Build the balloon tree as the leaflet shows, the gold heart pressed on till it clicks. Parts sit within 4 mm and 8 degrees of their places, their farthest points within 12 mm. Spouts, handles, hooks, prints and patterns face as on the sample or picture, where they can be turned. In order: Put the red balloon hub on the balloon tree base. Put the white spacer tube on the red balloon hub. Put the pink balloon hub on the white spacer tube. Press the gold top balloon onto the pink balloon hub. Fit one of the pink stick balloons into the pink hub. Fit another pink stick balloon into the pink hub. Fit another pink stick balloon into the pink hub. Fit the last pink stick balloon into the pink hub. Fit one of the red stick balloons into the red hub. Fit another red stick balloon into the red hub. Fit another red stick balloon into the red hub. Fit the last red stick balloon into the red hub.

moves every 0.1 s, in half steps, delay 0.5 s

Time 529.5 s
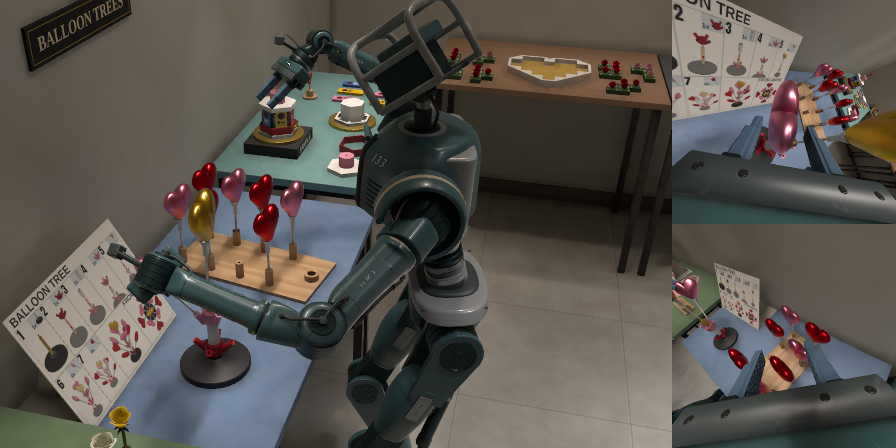C530 R455696736434562457445500584055e554699770 L412723578478557579567449555057e495715523

R544590469502468496500e525514489 L560446435483480514500
R539594471502468496500 L558446434485480515500
R528586475502472496500 L560448435485482515500
R516576479501476498500 L560448435485482515500
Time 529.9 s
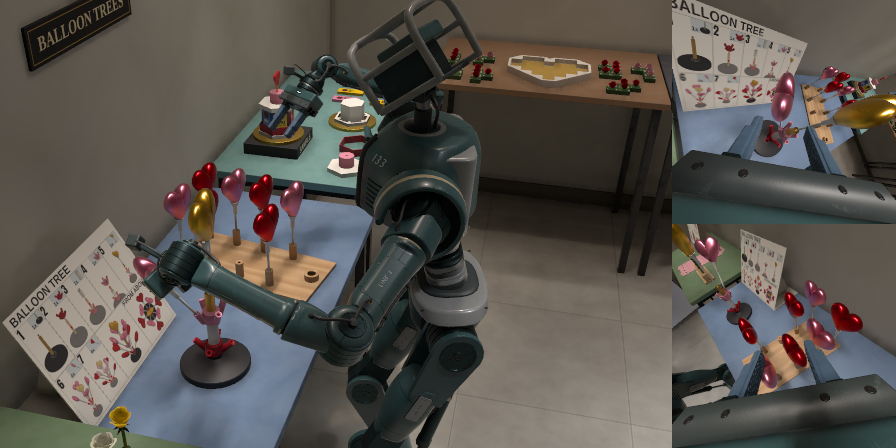C530 R465716730447564444428500569055e564704767 L421714565465561572564459565057e506710513

R507556484503482499500 L561446433485480515500
R506534492503490499500 L560446435483480514500
R503516497500496500500e496504500 L555450439485482513500
R501508498500498500500e498506499 L549456445488484512500
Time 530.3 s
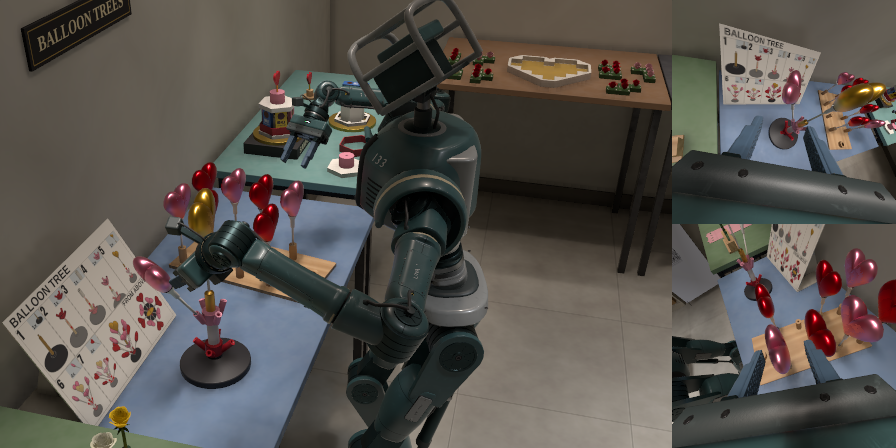C530 R474735723462565435414500551055e569707764 L434702551448564557556475579057e527699503

R499504497 L534468458490488509500
L523480473493492506500
L510490487497496503500
hold
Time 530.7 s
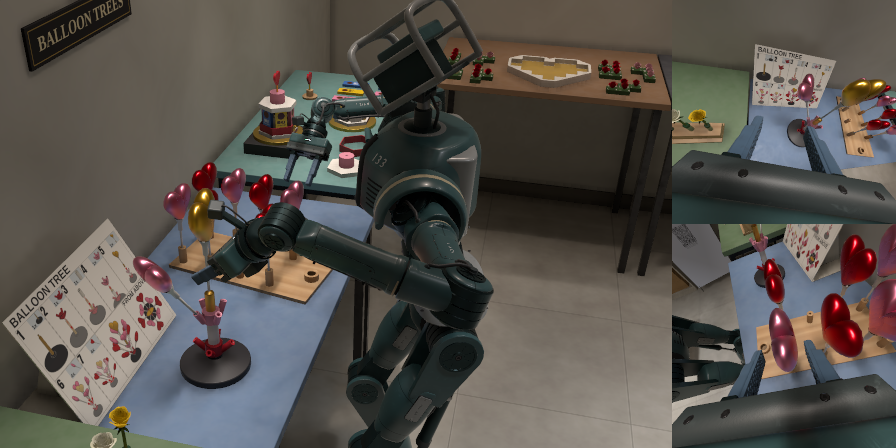C530 R476746720470566432409501541055e567705765 L447691537434563541546491588057e551681502

hold
hold
hold
R498508495500500500497
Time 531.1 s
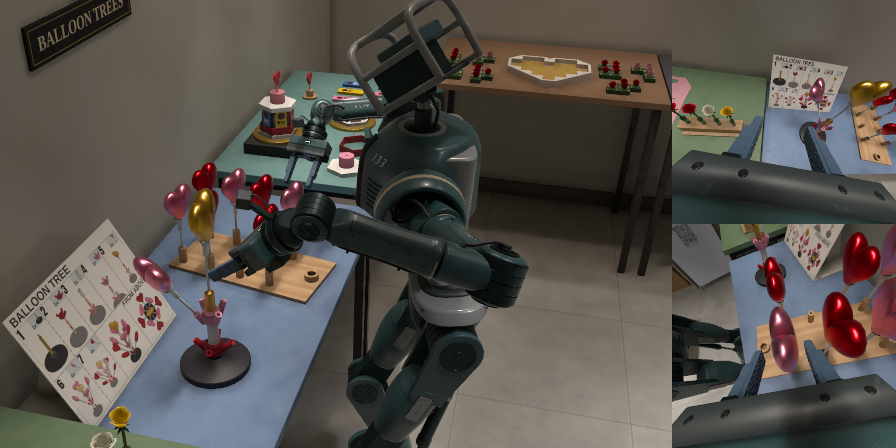C530 R476746720470566431408501540055e567706765 L454684529427561531539499592057e565674506

R495518487
R490528478500500500497
R487530475
R488530473500498500497
R490526474e471480511
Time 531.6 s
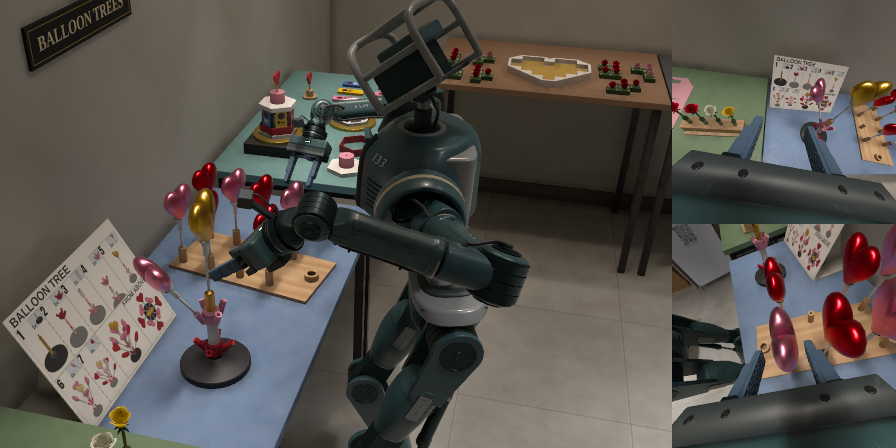C530 R476746720470566431408501540055e567706765 L454684529427561531539500592057e565674507

R490522478500500500497e475476511
R493516482e479480508
R496510489500500500497
hold
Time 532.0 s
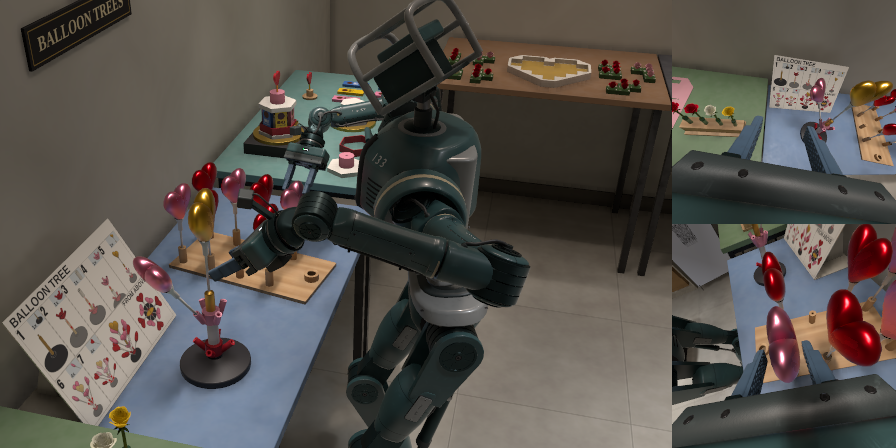C530 R474751716470566431408501540049e564705767 L454684529427561531539500592057e565674507

hold
R499502502500500500497 L500500500
hold
hold
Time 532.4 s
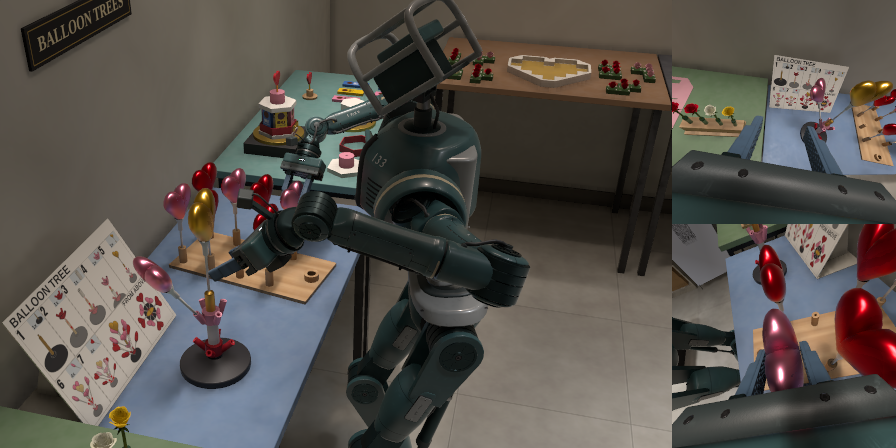C530 R472756711471566431408501540043e558701769 L454684529427561531539500592057e565674507

hold
R500500500500500500497
R500500500500500500496
R500500500500500500508
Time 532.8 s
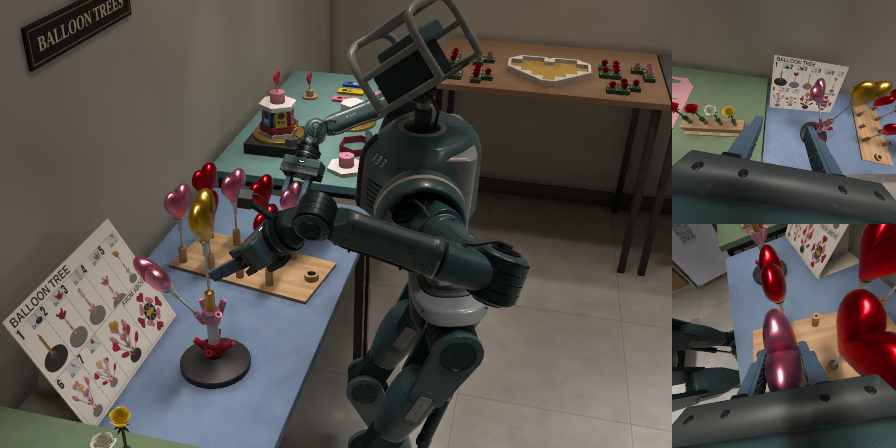C530 R472756711471566431408501540039e557700769 L454684529427561531539500592057e565674507

hold
R500500500500500500508
hold
hold
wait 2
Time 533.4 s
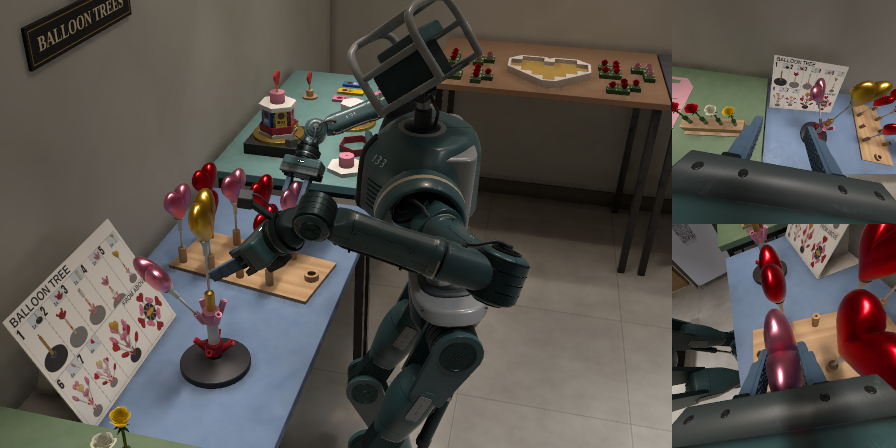C530 R472756711471566431408501540037e557700769 L454684529427561531539500592057e565674507

R499486502
R499468502
R500448500
R499436497
R494430495
R486434487499496502500
R465446471499488506500
R442458452498482510500
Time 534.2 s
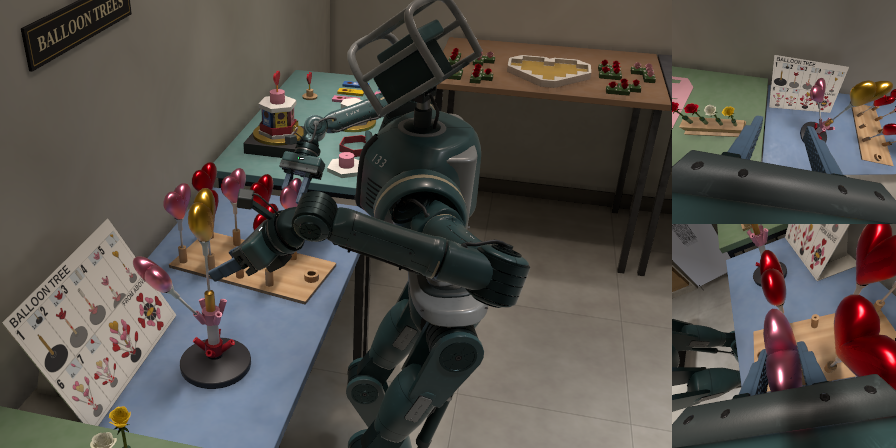C530 R472753711471566431408501540037e558700769 L454684529427561531539500592057e565674507

R428464440497476512500
R430466432499474513500
R438468422498472514500
R448470416497470516500e395458484
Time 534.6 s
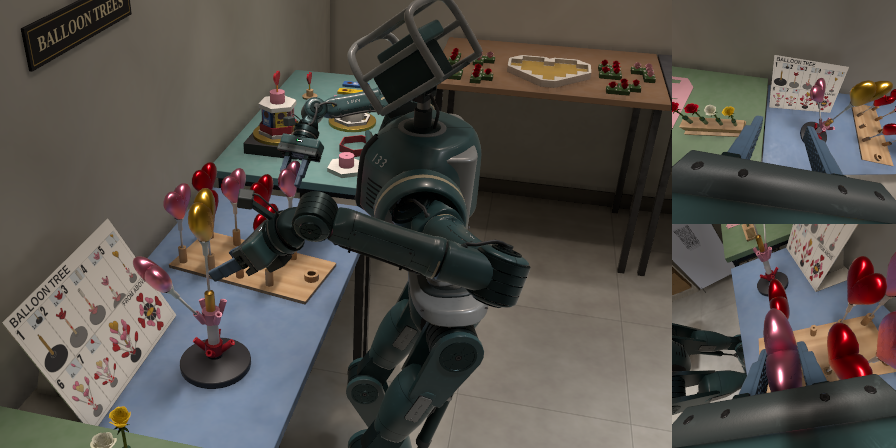C530 R470740710471566431408500539037e558700769 L454684529427561531539500592057e565674507

R459472410497470516500e399456475
R469474403499468517500
R478476401499468517500
R487478402497468516500
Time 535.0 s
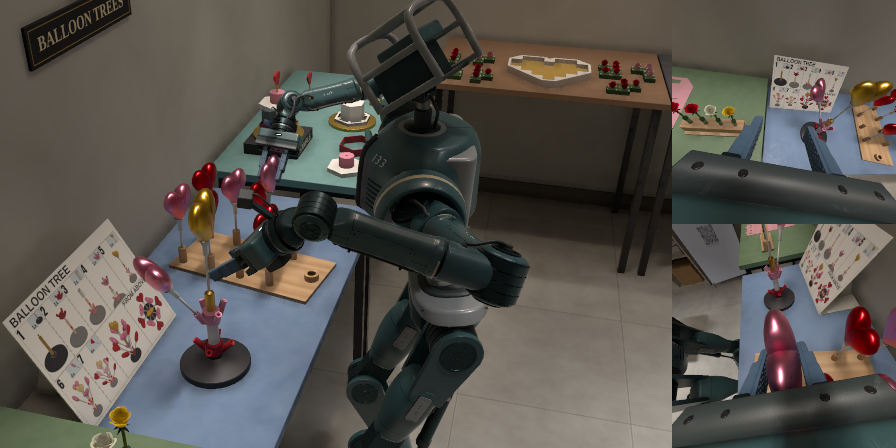C530 R457731698478564426403493523037e537692771 L454684529427561531539500592057e565674507

R493478403497468516500
R498480401497468516500
R503480400497468516500e427482443
R513480403497468516500
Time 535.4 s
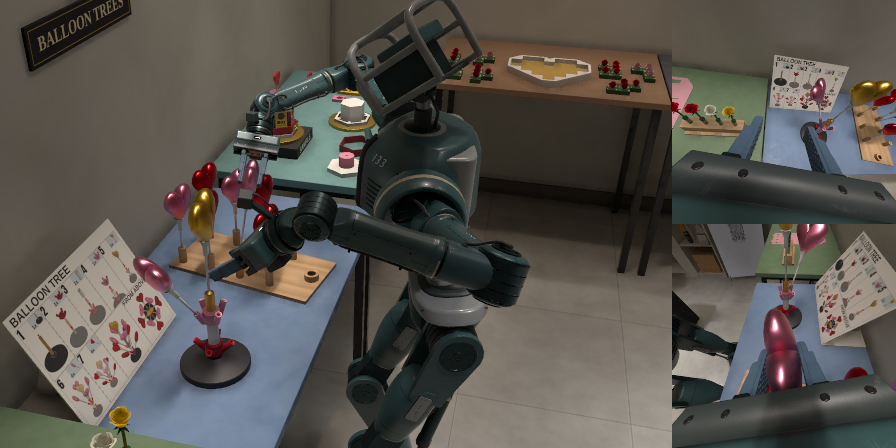C530 R448725679489561422402482500037e515683766 L454684529427561531539500592057e565674507

R525480404497468516500
R534480408498468514500
R545482413498468514500
R553486421498472514500e465484451
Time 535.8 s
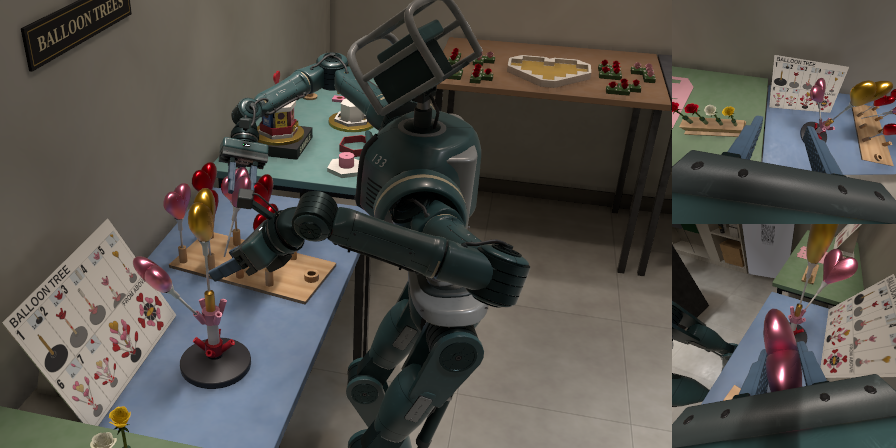C530 R446721661499559420406472480037e497680756 L454684529427561531539500592057e565674507

R548494436499478513500e473484457
R532504453499484508500e477492463
R512516473e484506477
R497520488500498500500
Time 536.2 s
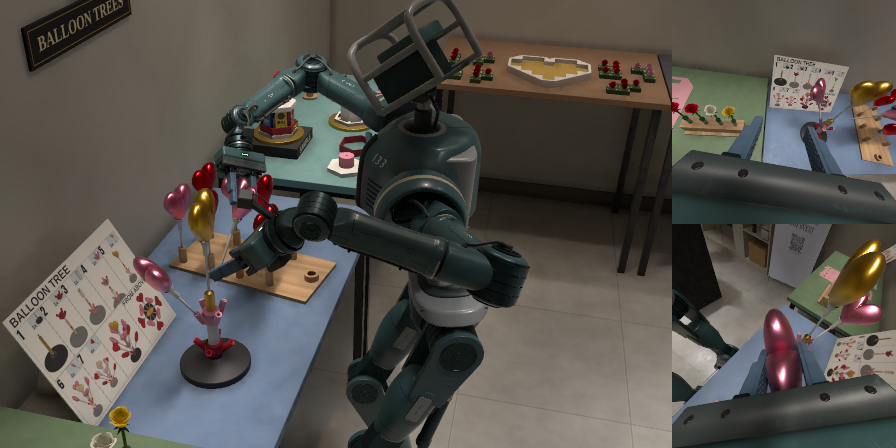C530 R451717637513559420419460457037e484677744 L454684529427561531539500592057e565674507

R495516498
R496508500
R498504499
hold
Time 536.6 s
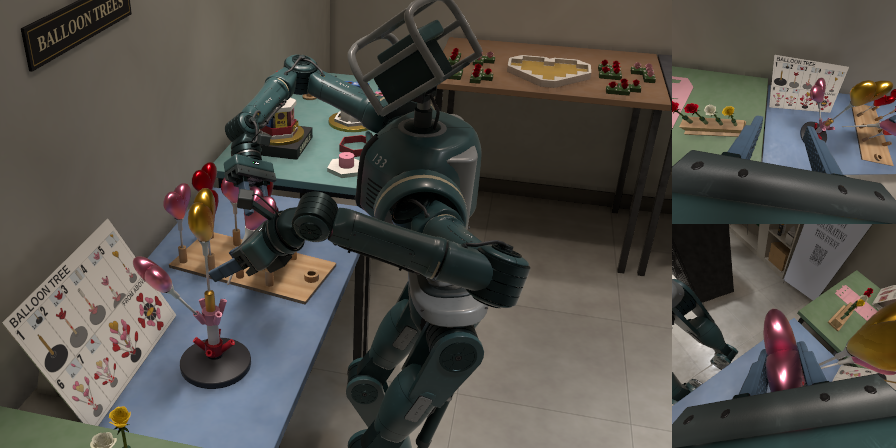C530 R460715623522560423431453444037e478674734 L454684529427561531539500592057e565674507

R500502500
hold
hold
hold
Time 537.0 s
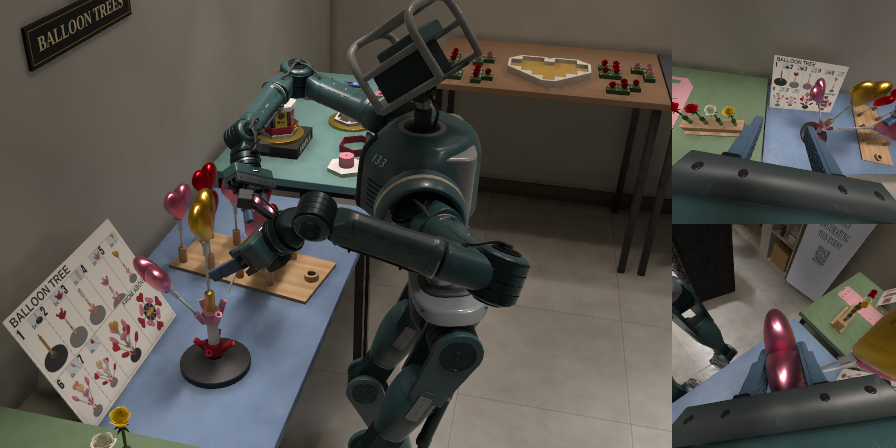C530 R460718622522560423432453444037e476676733 L454684529427561531539500592057e565674507

R496504498
R492508494
R491512491
R492514492
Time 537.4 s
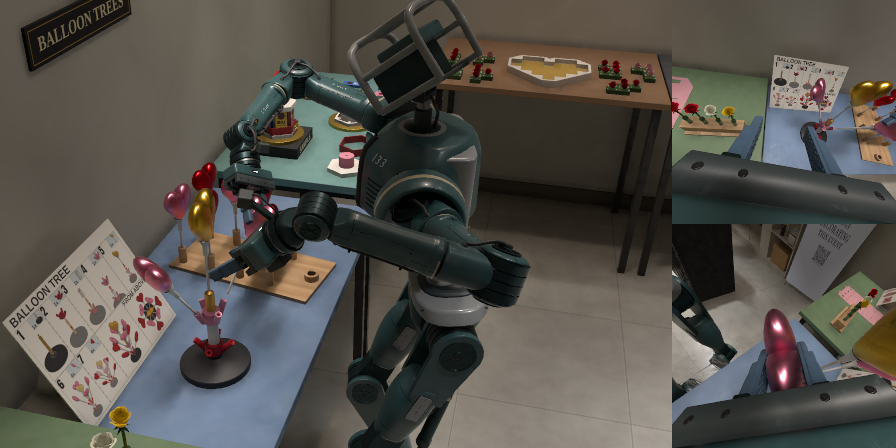C530 R460719622522560423432453444037e476676732 L454684529427561531539500592057e565674507

R492518494
R493522497
R494522495
R494520495499502502500
R494518495
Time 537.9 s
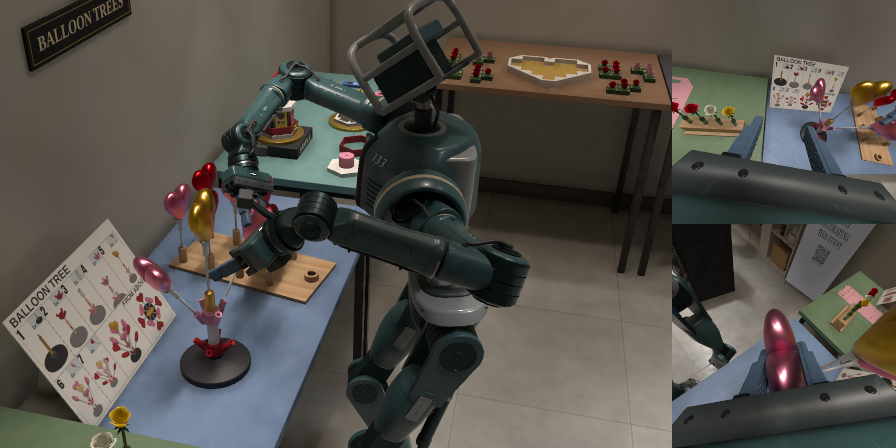C530 R458720621522560423432453444037e475677731 L454684529427561531539500592057e565674507

R495514498
R495512498
R495512498
hold
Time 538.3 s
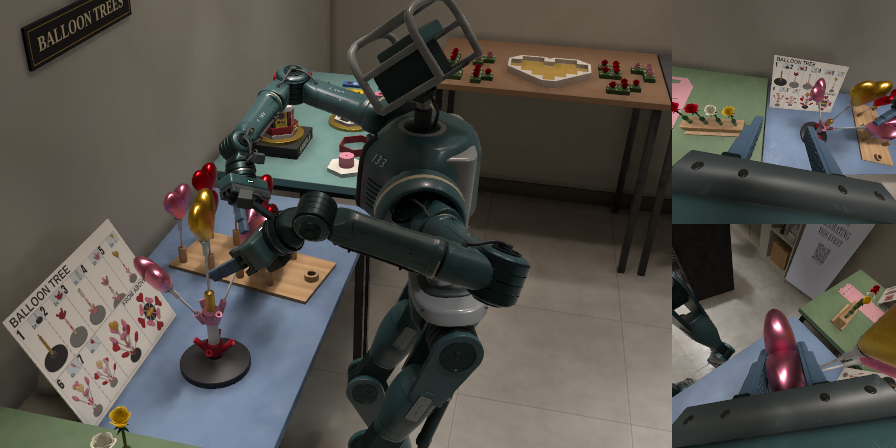C530 R457725620522560423432453444037e474680730 L454684529427561531539500592057e565674507

R500504500
hold
R500500500
hold
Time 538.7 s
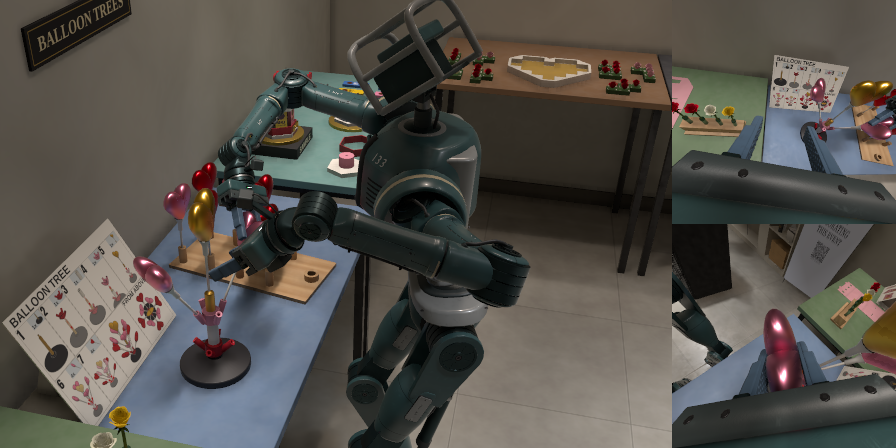C530 R456728619521560423432452444037e473682729 L454684529427561531539500592057e565674507

R500500500498500499520
R500500500
hold
hold
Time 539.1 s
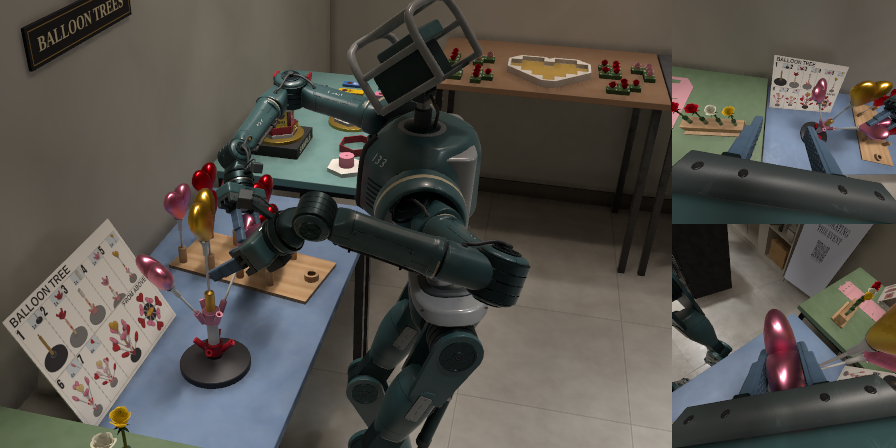C530 R455729618521560423432452444037e473683729 L454684529427561531539500592057e565674507

hold
hold
hold
R497490512
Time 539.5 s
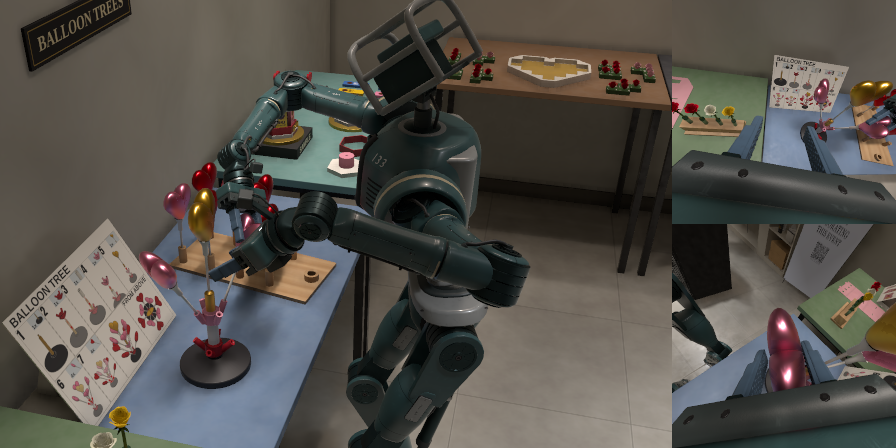C530 R455729618521559422432452445052e473683729 L454684529427561531539500592057e565674507

R493480525
R488470541
R484466552501502498500
R476478559503506497500e527486538
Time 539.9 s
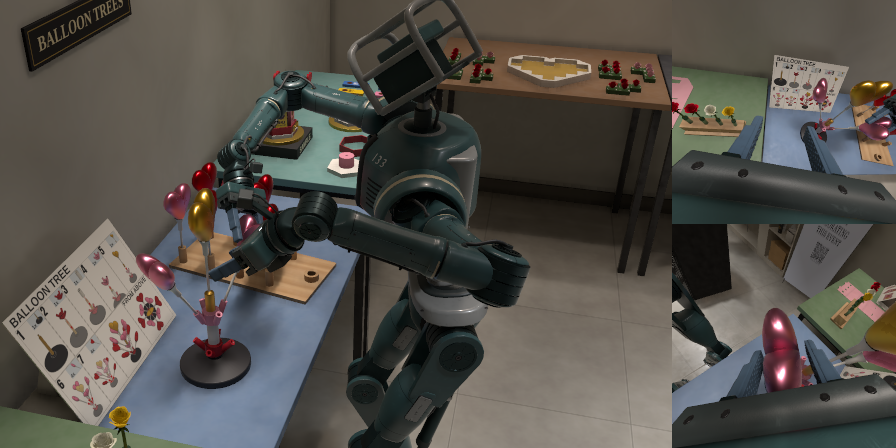C530 R455729618521559422432452445057e473683729 L454684529427561531539500592057e565674507

R465498563504512495500e526492536
R450522568506520492500
R440540572508526488500
R437542577508530486500
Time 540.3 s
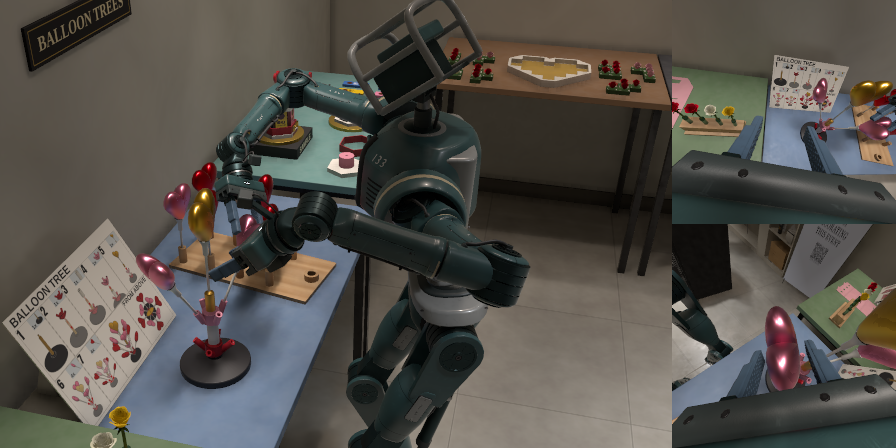C530 R454725623521559422432452445057e475682733 L454684529427561531539500592057e565674507

R441532583508530486500
R444518591511532485500e524494526
R445506594511532485500e526484525
R449494595510532487500
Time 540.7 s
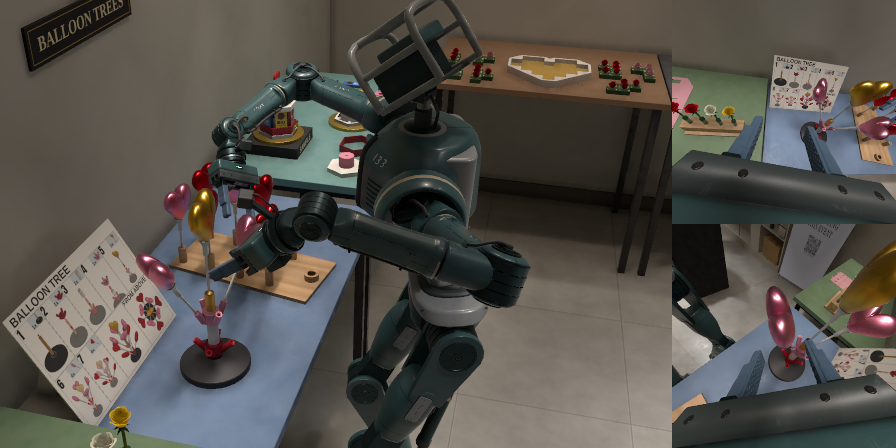C530 R446724637516561422425456450057e480681740 L454684529427561531539500592057e565674507

R450490598508532486500
R454486598508532486500
R455486596510532487500
R455488596510530487500e514484508
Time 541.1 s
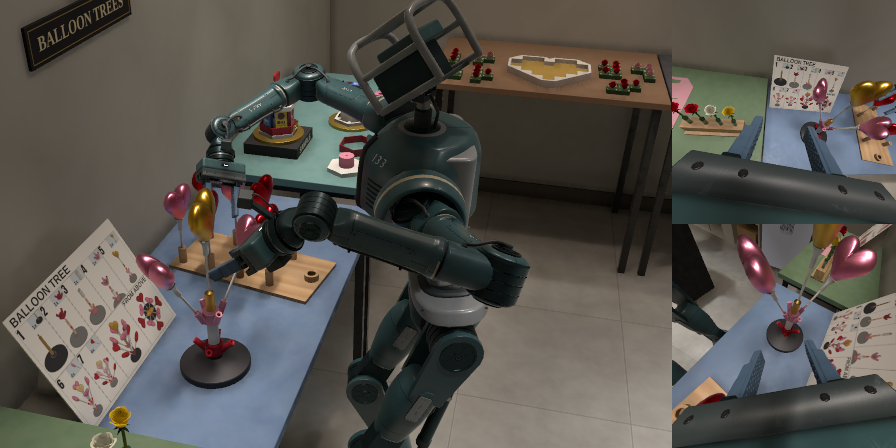C530 R435731652507563423413466463057e485683746 L454684529427561531539500592057e565674507

R453494595508532486500e507486503
R453502591508532486500
R453514586510534487500
R453534576511534485500
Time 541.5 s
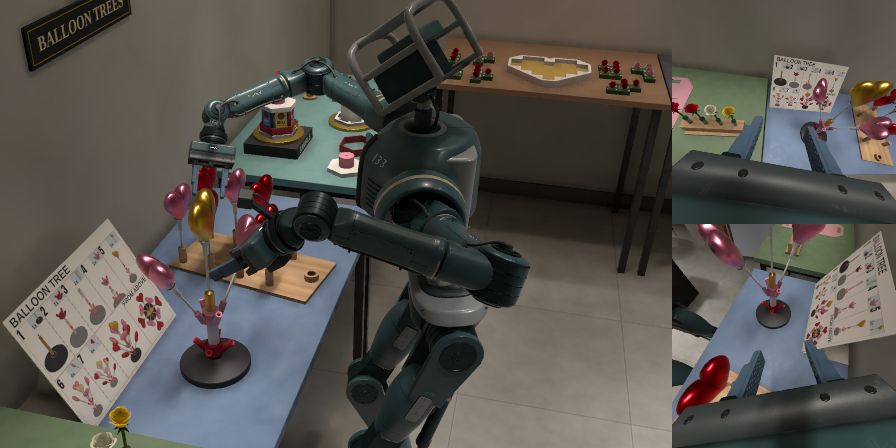C530 R423729675495569428403479486057e490681751 L454684529427561531539500592057e565674507

R454550565508532486500
R457560553508530488500
R462562542507526490500
R473548527505518494500
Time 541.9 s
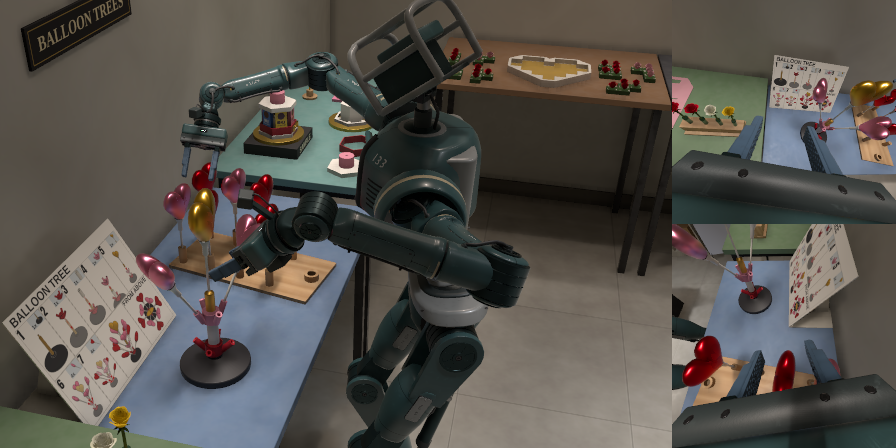C530 R414727695486574434401489508057e492678752 L454684529427561531539500592057e565674507

R484528517504512495500
R491514509
R496508505503504499500
hold
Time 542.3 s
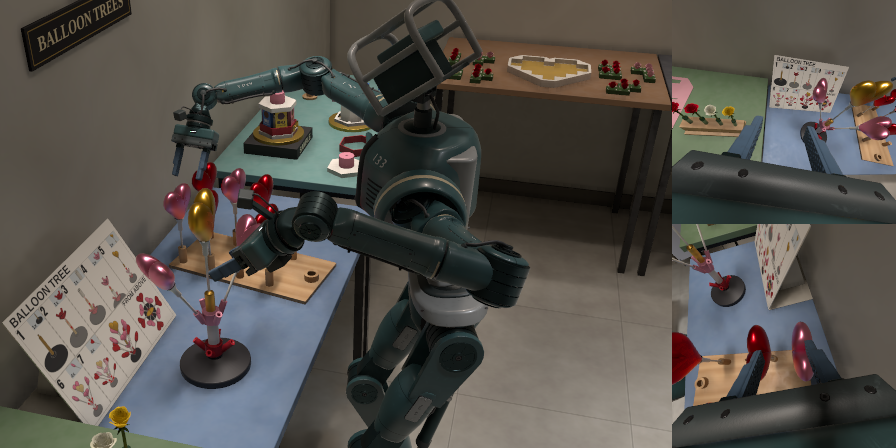C530 R404737709480580443405498531057e488681749 L454684529427561531539500592057e565674507

R498500499
hold
hold
hold
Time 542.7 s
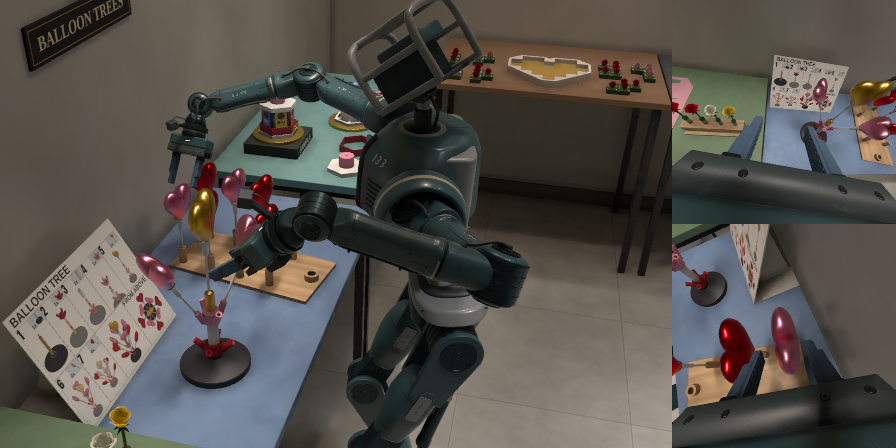C530 R400744714478582448408501540057e485684746 L454684529427561531539500592057e565674507

R498510495500500500497
R496522489
R492532483
R491536481499500502497
R490536478e485512485
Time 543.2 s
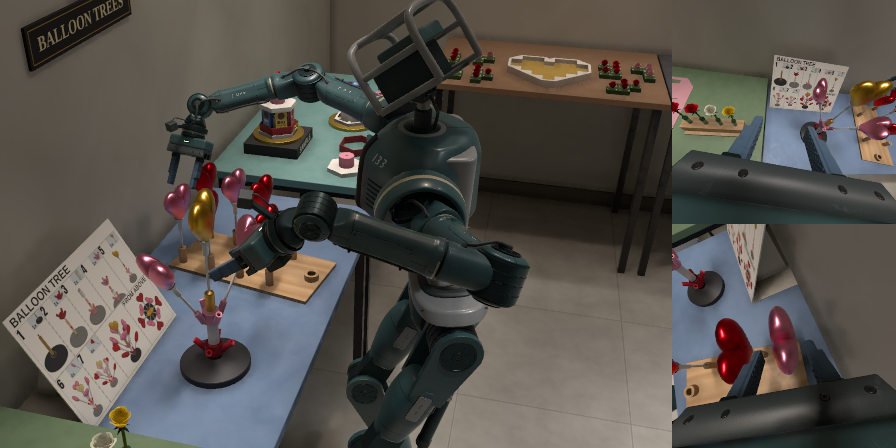C530 R399744714477583448409500541057e485684746 L454684529427561531539500592057e565674507

R491534481500500500497
R492528483
R495524487500500500497
R497512492
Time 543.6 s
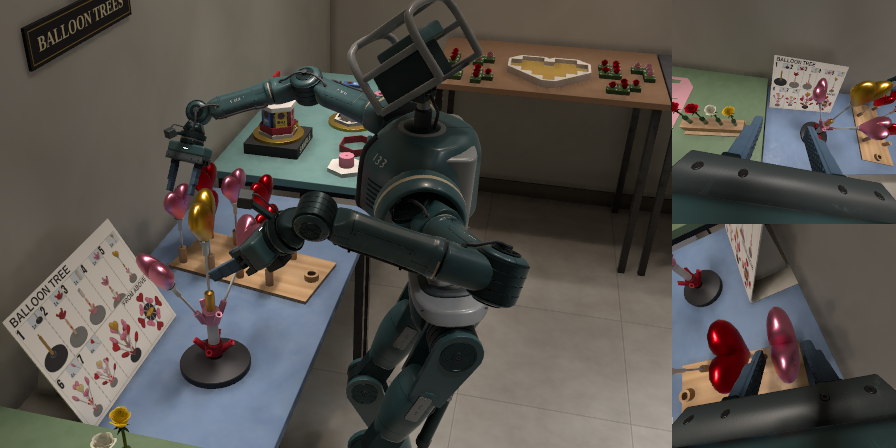C530 R398749711477583448409500541051e483686745 L454684529427561531539500592057e565674507

R499504497500500500497
hold
R500500500500500500497
hold
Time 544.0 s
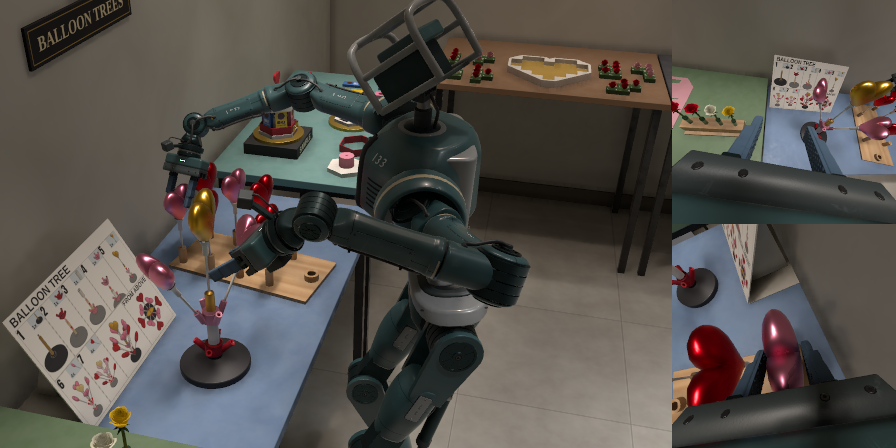C530 R396756707477582448409500541045e480689742 L454684529427561531539500592057e565674507

hold
R500500500500500500497
hold
hold
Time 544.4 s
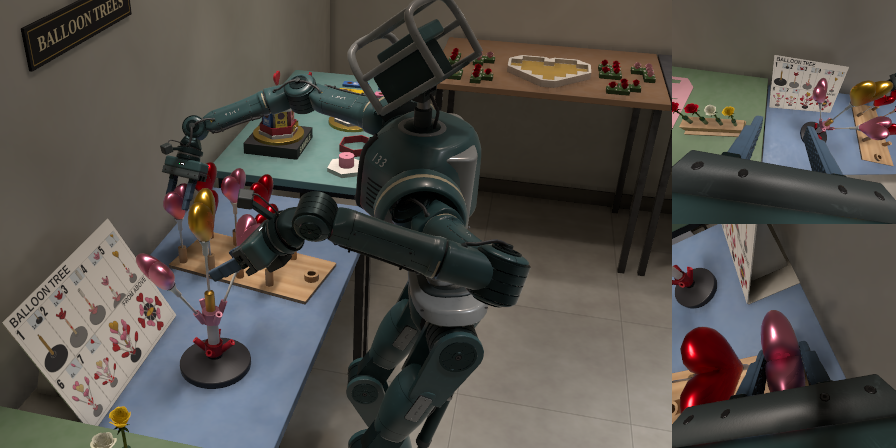C530 R396757707477582448409500541041e480690741 L454684529427561531539500592057e565674507

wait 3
R500484500
R500466500
R499448502
R500438500
R501434494
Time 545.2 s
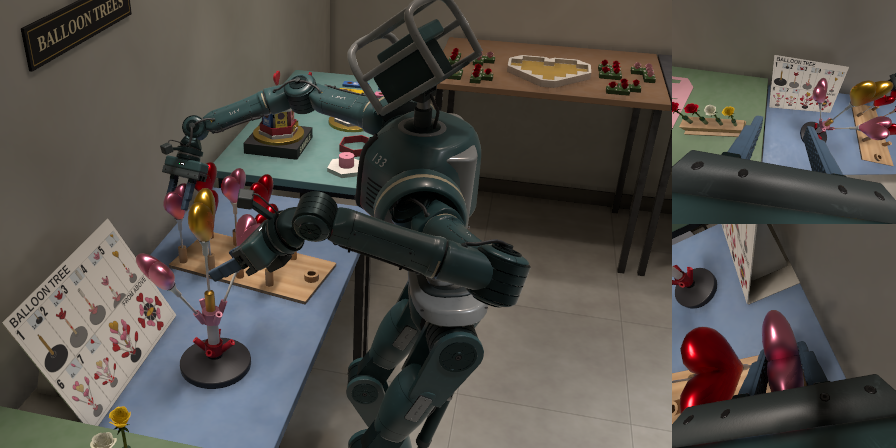C530 R396757707477582448409500541038e480690741 L454684529427561531539500592057e565674507

R504436482499502497500
R507446455494508493500
R512458429491512490500e498466490
R516466411490514487500e494466484
